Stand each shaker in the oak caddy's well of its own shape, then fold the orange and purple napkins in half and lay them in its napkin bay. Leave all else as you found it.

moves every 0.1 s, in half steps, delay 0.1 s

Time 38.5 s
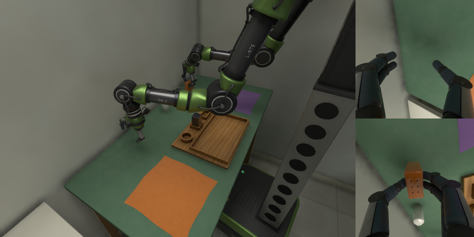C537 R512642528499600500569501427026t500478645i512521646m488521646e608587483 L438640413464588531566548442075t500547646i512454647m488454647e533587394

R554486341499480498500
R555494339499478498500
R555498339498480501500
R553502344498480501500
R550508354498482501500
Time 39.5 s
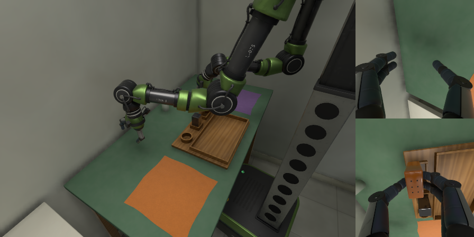C537 R529642476500600500584500445026t500478645i512521646m488521646e630591474 L438640413464588531566548442075t500547646i512454647m488454647e532587394

hold
R505500491
hold
hold
hold
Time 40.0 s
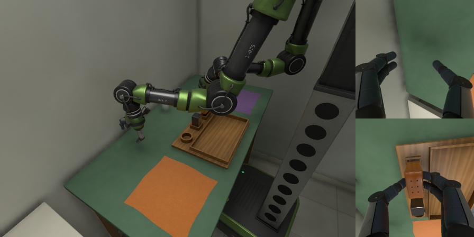C537 R530644471500600500585500447026t500478645i512521646m488521646e631591474 L438640413464588531566548442075t500547646i512454647m488454647e532587394

R503500501
R503504501
R501508502498500501500
R501512502
R501514504
R503514501
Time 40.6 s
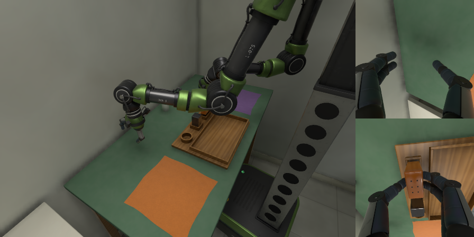C537 R530645471500600499585500447026t500478645i512521646m488521646e631591474 L438640413464588531566548442075t500547646i512454647m488454647e532587394

R503514501
R503514501
R503514501
R503514501
R502514499
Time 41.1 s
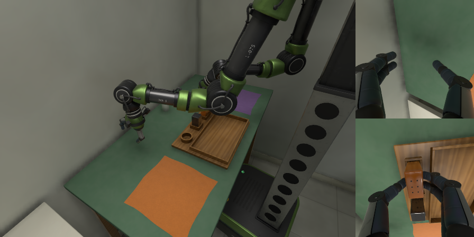C537 R530648471500600499585500447026t500478645i512521646m488521646e631591474 L438640413464588531566548442075t500547646i512454647m488454647e532587394

R502514499
R502514499500500500500
R504514499
R504514499
R502514499
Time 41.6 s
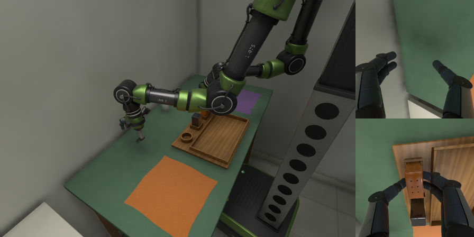C537 R530651471500600499585500447026t500478645i512521646m488521646e631591474 L438640413464588531566548442075t500547646i512454647m488454647e532587394

R503512501
hold
hold
hold
Rt500506499i500494498m500494498 L510500520497508499500
R504500500t500502500i500498500m500498500 L518500540495516498500
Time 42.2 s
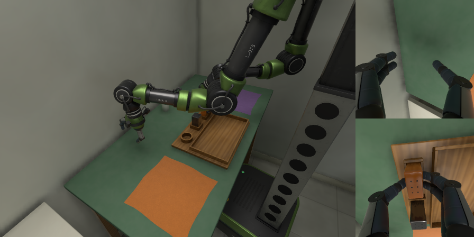C537 R530653471500600499585500447025t500478645i512521646m488521646e631591474 L438640413464588531566548442075t500547646i512454647m488454647e532587395

R504498500t500499500i500501500m500501500 L525500563490526495500
R504494500t500498499i500503500m500503500 L531500578487532494500
R503480501t500497500i500504500m500504500 L536500591484538493500
R503462501500502500500t500496500i500505500m500505500 L540500601483542494500
R506446504499512498500t500494500i500507500m500507500 L542502608483544494500
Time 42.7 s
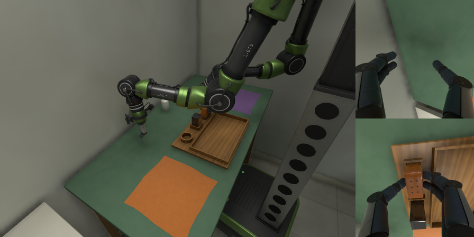C537 R530651471500600499585500447032t500475645i512524647m488524647e631591474 L443641425473591531556541428075t500547646i512454647m488454647e532586399

R509442507496524495500t500495500 L544502612481546497500
R517452515493542492500 L545500615481548497500
R521468522489558489500 L545502615480548499500
R525484527489570487500 L547502615481548501500
R529490530487576488500 L545502615479548502500
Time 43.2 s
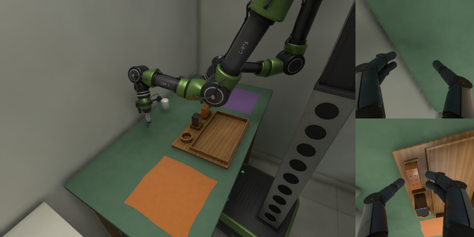C537 R533643473503600495571494430043t500470645i512530647m488530647e629591474 L451642447484595525531529410075t500547646i512454647m488454647e531584408

R530494531485578489500 L547502615480550504500
R531496531484580491500 L548502617480550504500
R531496531482580492500 L548502617481550505500
R533496530483580494500t500499500 L547500615481548507500
R533496530481580497500 L547500615482548509500
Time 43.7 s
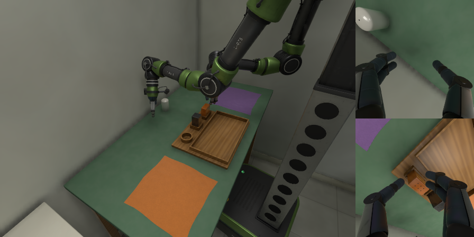C537 R538642479504598482526482405043t500470645i512530647m488530647e627591474 L460642469488598517500517401075t500547646i512454647m488454647e531581420

R534496532481580497500 L547502613484548508500
R533498530480580499500 L544502607485546510500
R533498530481580501500 L541502598487544510500
R533498530483580505500 L535500583488538509500
R533496530483580507500 L531500567490530508500
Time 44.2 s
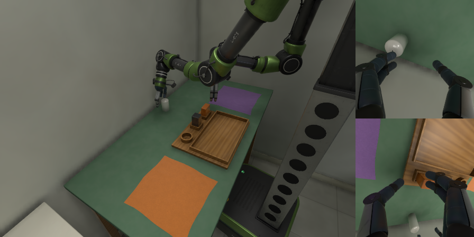C537 R543642484493595471480470407044t500469645i512530647m488530647e629591475 L467643487487599510472506404075t500547646i512454647m488454647e531577430

R534496527484580508500 L523500549494522507500
R534496527485580510500 L516500535497516503500
R536498525485580512500 L510500520499510503500
R534498525486580514500
R534498525489580515500
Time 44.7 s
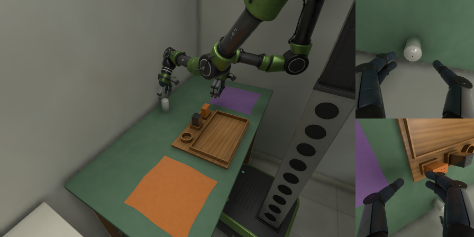C537 R549641490469591471435457437044t500469645i512530647m488530647e639591473 L471643498484598508457500410075t500547646i512454647m488454647e533574437

R534496525490580517500 L502498499
R534496525492582518500
R533496524492582518500
R535498523495580519500
R533498524497580519500
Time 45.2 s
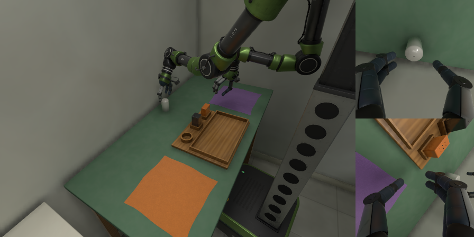C537 R554640495449585486419447476044t500469645i512530647m488530647e649590469 L471643498484598508456500410075t500547646i512454647m488454647e533574437

R532498522501580519500
R532496522503582518500
R532496522504582520500
R532498522505580519500
R530498521507576519500
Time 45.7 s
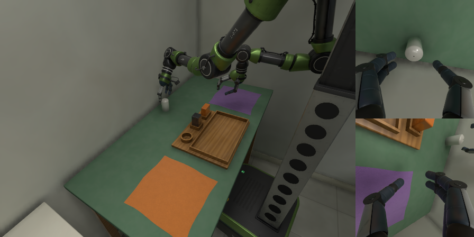C537 R561640501439577519427436523044t500469645i512530647m488530647e664586463 L471643498484598508456500410075t500547646i512454647m488454647e533574437

R526498518508570516500
R518498514507554512500
R514498509505536507500
R506498504502520506500
R504498500
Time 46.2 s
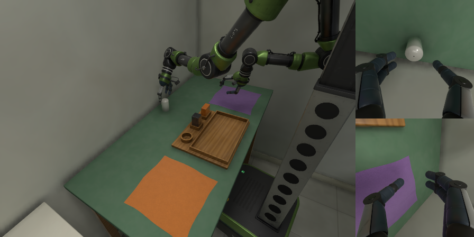C537 R564640505445571544445429544044t500469645i512530647m488530647e669584465 L471643498484598508456500410075t500547646i512454647m488454647e533574437

hold
hold
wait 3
R499500498
R499500496
L499498496
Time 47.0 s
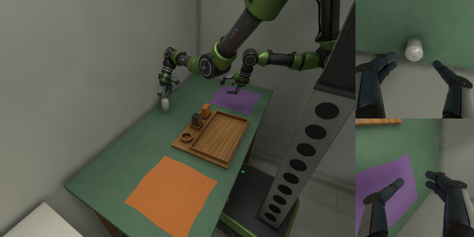C537 R565640505446570547448428546044t500469645i512530647m488530647e669584465 L471643498484598508456500410075t500547646i512454647m488454647e533574437

hold
hold
L501498497
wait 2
L503514501t500495500i500504500m500504500
L505530502
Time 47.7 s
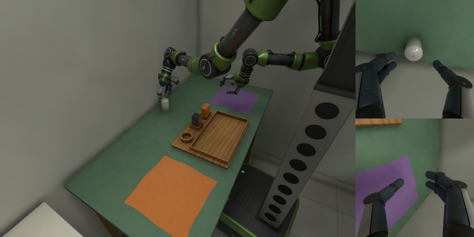C537 R565640505446570547448428546044t500469645i512530647m488530647e669584465 L471644498484598508456500410074t500546646i512455647m488455647e533574437

L505548502i500505500m500505500
L504558500t500495500i500505500m500505500
L502554499t500495500i500505500m500505500
L502542499t500495500i500505500m500505500
L502524499t500495500i500505500m500505500
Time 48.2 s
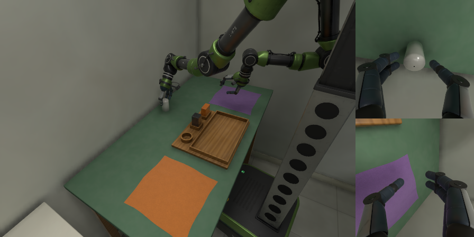C537 R565640505446570547448428546044t500469645i512530647m488530647e669584465 L471653498484598508456500410059t500538646i512462647m488462647e531572440

Lt500495500i500505500m500505500
L501504497t500495500i500505500m500505500
Lt500495500i500505500m500505500
Lt500495500i500506500m500506500
Lt500494500i500506500m500506500
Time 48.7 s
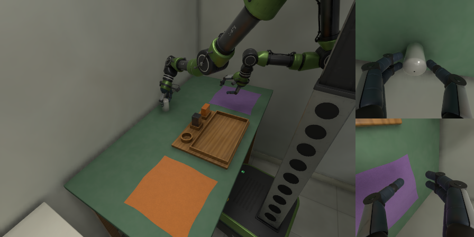C537 R565640505446570547448428546044t500469645i512530647m488530647e669584465 L471655498484598508456500410047t500532646i512468647m488468647e531571440

Lt500494500i500506500m500506500
Lt500499500i500506500m500506500
Lt500497499i500503499m500502499
Lt500493498i500505498m500505498
Lt500488497i500506498m500506498
Lt500488497i500507498m500507498
L502496499i500508498m500508498
L501488497t500490497
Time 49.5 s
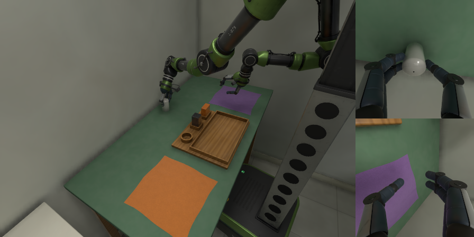C537 R565640505446570547448428546044t500469645i512530647m488530647e669584465 L471655498484598508456500410038t500528645i512472647m488473647e531571440

L504476494
L508460482
L513446467
L520438447
L527438431
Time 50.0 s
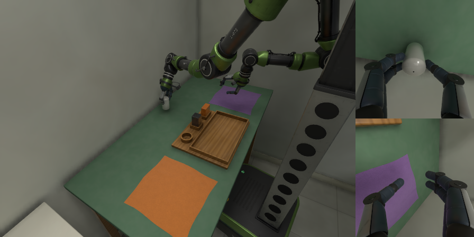C537 R565640505446570547448428546044t500469645i512530647m488530647e669584465 L473648495484598508456500410038t500528645i512472647m488473647e534576434

L534442418
L538448406
L546458387
L553470372
L559482356
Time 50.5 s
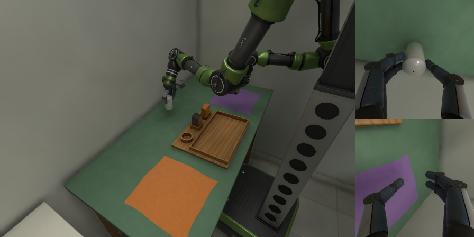C537 R565640505446570547448428546044t500469645i512530647m488530647e669584465 L480639477484598508456500410038t500528645i512472647m488473647e545586416

L564490346
L564494341
L566498341
L562502347
L559506354
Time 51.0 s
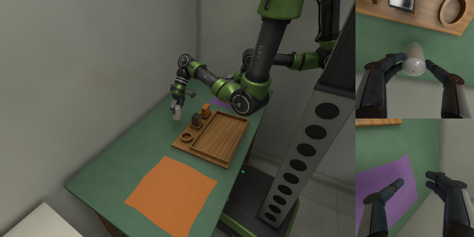C537 R565640505446570547448428546044t500469645i512530647m488530647e669584465 L492638447484598508456501410038t500528645i512472647m488473647e562591391

L554510369
L550514386
L538514412
L528512435
hold
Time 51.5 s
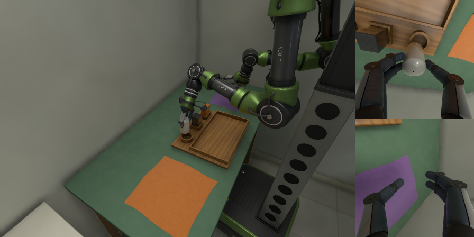C537 R565640505446570547448428546044t500469645i512530647m488530647e669584465 L501641426484598508456500410038t500528645i512472647m488473647e576589375

L508504482
hold
L501500497
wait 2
L502500499
L502506499
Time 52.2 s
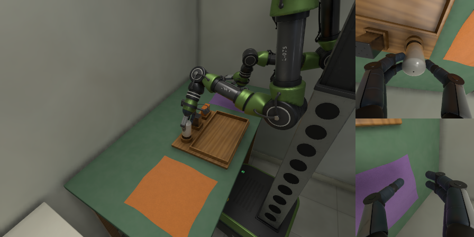C537 R565640505446570547448428546044t500469645i512530647m488530647e669584465 L502641424484598508456500410038t500528645i512472647m488473647e578588374

L502510499
L500514500
L500514500502500499500
L500514500
L500514500
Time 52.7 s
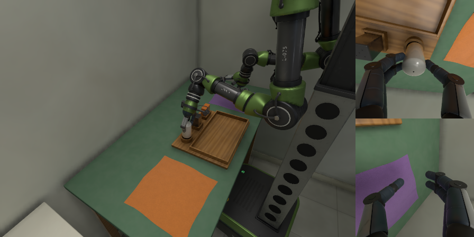C537 R565640505446570547448428546044t500469645i512530647m488530647e669584465 L502643424484598508456500410038t500528645i512472647m488473647e578588373

L501516497
L501516497
L502514499
L502516499
L502516499
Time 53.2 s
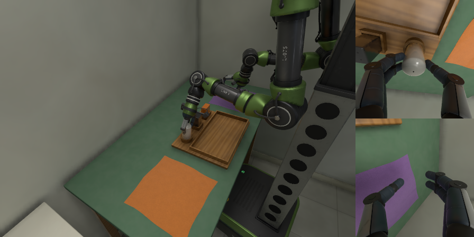C537 R565640505446570547448428546044t500469645i512530647m488530647e669584465 L502646424485598509456501410038t500527645i512472647m488473647e578588374

L499516498
L499514498
L499514498
L501514497
L501512497
